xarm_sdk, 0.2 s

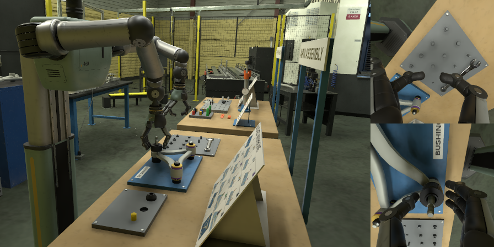R 377 89 82, 2 -1 -100, -99 -14 -2, 55, tips 0 -37 145, 23 35 147, 0 36 147, -23 36 146. L 372 414 148, -1 0 -100, 72 70 -1, 27, tips 0 23 129, 23 -101 131, 0 -21 130, -23 -102 129. Base. Camera 857 -1073 499, -28 93 -24, 96 29 3
right.set_servo_cartesian([376.8, 89.1, 82.0, -178.8, -0.7, -81.7])
right.set_gripper_position(372)
right.move_thumb(0.0, -37.1, 144.8)
right.move_index(23.0, 35.0, 146.5)
right.move_middle(0.0, 35.8, 146.6)
right.move_ring(-23.0, 35.9, 146.5)
left.set_servo_cartesian([371.5, 413.7, 148.4, -179.6, -0.6, 134.2])
left.set_gripper_position(181)
left.move_thumb(0.0, 23.3, 128.6)
left.move_index(23.0, -100.6, 131.0)
left.move_middle(0.0, -21.3, 130.5)
left.move_ring(-23.0, -102.2, 129.3)
base.move(0.0, 0.0, 0.0)

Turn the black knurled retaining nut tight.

right.set_servo_cartesian([376.6, 89.7, 82.3, -179.3, -1.3, -54.4])
right.set_gripper_position(375)
right.move_thumb(0.0, -37.7, 144.8)
right.move_index(23.0, 35.0, 146.6)
right.move_middle(0.0, 36.3, 146.5)
right.move_ring(-23.0, 35.7, 146.4)
left.set_servo_cartesian([371.6, 413.7, 148.5, -179.6, -0.6, 134.2])
left.set_gripper_position(179)
left.move_thumb(0.0, 22.7, 128.6)
left.move_index(23.0, -103.5, 129.0)
left.move_middle(0.0, -21.4, 130.3)
left.move_ring(-23.0, -101.5, 129.9)
base.move(0.0, 0.2, 0.0)
